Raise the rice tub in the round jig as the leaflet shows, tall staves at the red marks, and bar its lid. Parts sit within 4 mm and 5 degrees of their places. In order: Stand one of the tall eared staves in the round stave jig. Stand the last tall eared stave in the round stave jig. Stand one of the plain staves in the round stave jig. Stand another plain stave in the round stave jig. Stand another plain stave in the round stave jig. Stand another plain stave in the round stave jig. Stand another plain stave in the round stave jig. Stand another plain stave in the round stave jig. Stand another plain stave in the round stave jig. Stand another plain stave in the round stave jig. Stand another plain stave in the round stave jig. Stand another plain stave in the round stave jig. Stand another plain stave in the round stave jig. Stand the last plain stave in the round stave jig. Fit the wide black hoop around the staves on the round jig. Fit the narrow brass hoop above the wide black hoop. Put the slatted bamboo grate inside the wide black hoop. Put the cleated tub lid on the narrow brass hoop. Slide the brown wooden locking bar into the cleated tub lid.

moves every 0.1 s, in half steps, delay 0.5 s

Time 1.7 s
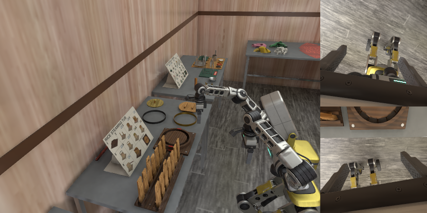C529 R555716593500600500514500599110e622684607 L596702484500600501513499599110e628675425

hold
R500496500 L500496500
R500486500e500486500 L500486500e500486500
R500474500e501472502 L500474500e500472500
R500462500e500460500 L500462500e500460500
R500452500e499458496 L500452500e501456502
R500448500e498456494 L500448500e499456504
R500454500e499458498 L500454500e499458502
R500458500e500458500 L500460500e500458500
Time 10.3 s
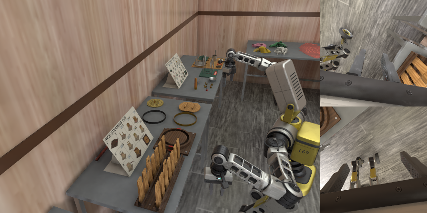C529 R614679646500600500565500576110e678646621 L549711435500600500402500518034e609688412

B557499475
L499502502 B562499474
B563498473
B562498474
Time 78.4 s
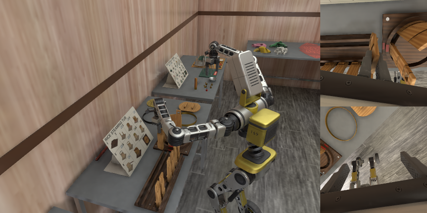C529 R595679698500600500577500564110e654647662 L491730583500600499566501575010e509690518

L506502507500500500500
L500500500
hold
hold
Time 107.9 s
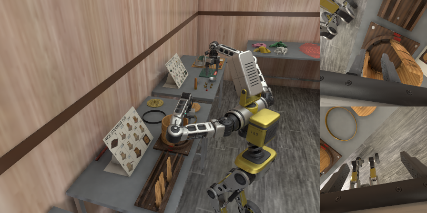C529 R595679698500600500577500564110e654647662 L529725578500600500402500520034e511691511

L446506390498506501500
L449508392500508500500e583498439
L451506393498508499500e577476449
L450504396498508501500e570460462
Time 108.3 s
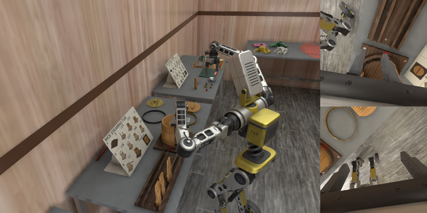C529 R595679698500600500577500564110e654646662 L519727554500600501403500526034e526692485

L456504411498506501500e553466475
L469502434498504501500e533488485
L481500462500504500500e515498494
L491500484
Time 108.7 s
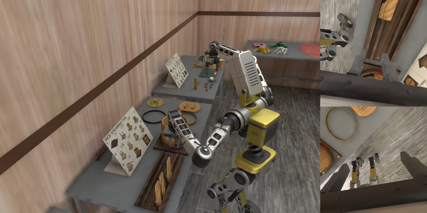C529 R595679697500600500577500564110e654647662 L508729531500600500405500530034e544691471

hold
hold
L501524502499500502500
L501548502
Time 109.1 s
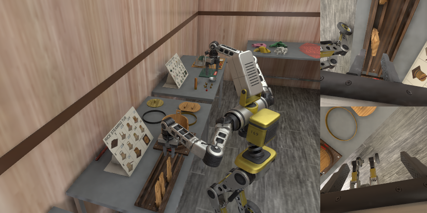C529 R595679698500600500577500564110e654647662 L501729516501600500406500534034e552687467

L501556502
L500550500
L500534500
L500516500500500500466
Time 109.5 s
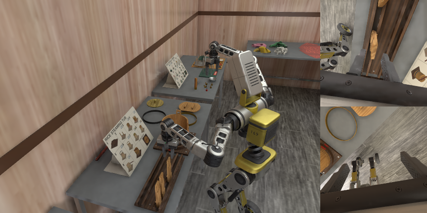C529 R595679698500600500577500564110e654647662 L500731516500600500406500534034e552687467

hold
hold
hold
hold
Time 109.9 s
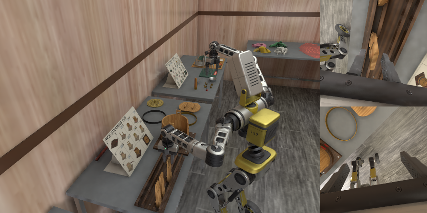C529 R595679698500600500577500564110e654647662 L500741516500600500406500534034e553687467

hold
L500494500
L500466500e498504501
L501440504e494506502
L509444518
L518464541500502500500
L530484570500506500500
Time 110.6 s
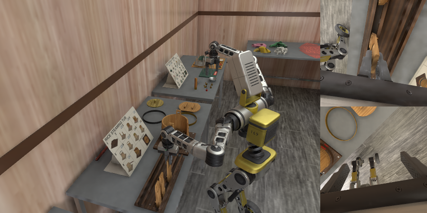C529 R595679698500600500577500564110e654647662 L500742516500600500406500534010e553687467

L541494594500508500500
L546500605500510500500
L547502609502510499500
L548502611501510498500
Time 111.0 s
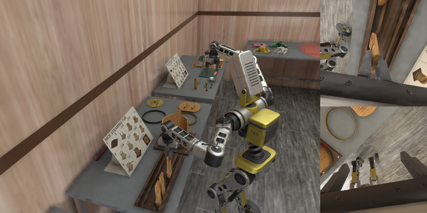C529 R595679698500600500577500564110e654647662 L502731518499600500406499534010e551687468

L548500613502510499500
L548500613500510500500
L548500611500510500500
Re502500499 L548500611500510500500e426522622
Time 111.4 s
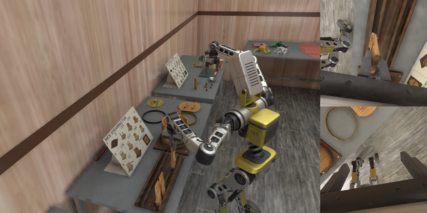C529 R595679698500600500577500564110e654647662 L510730539499600499409499540010e537688476

L547500609502510499500
L546500604502508499500
L540502593502508499500
L529502575e486498589
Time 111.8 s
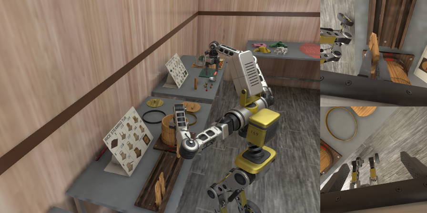C529 R595679698500600500577500564110e654647662 L521730563499600499412500547010e518694497

Re500500500 L521506561e493490564
L514508550e495490549
L507508542e500500544
L505502526
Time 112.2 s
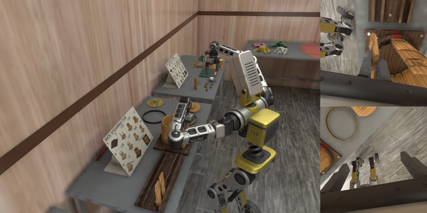C529 R595679698500600500577500564110e654646662 L531730585500600499415500553010e508697523

L502502508
hold
hold
L500500500
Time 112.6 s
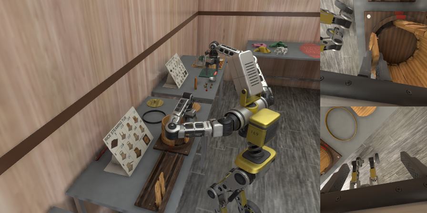C529 R595679698500600500577500563110e653647662 L535732598499600500416500554010e507695535

L499502502498502501500
L495506504
L495510504
L496512501
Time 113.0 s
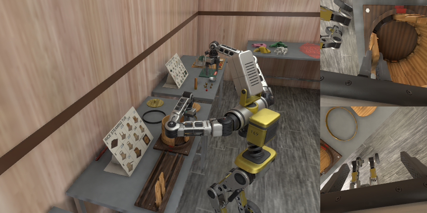C529 R595679698500600500577500564110e654646662 L535732600500600500416500554010e507696536

L498512501
L500512500
L500512500
L500512500
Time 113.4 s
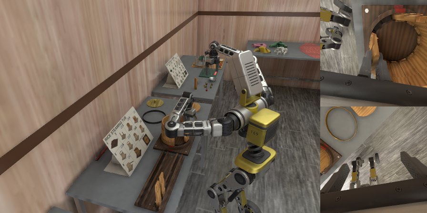C529 R595679698500600500577500564110e654646662 L535733601499600499416500555010e507696537

L500510500
L500510500
L500512500
L500512500
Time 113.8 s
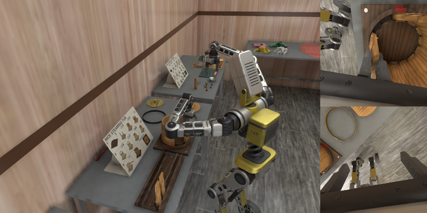C529 R595679698500600500577500564110e654646662 L534736601499600499416500555010e507697537

L500512500
L500510500
L500506500
hold
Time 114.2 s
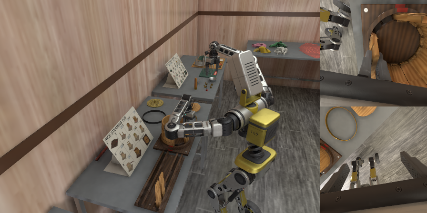C529 R595679698500600500577500564110e654646662 L535738601500600499416500555010e507698536

hold
L500504500500500500524
hold
hold
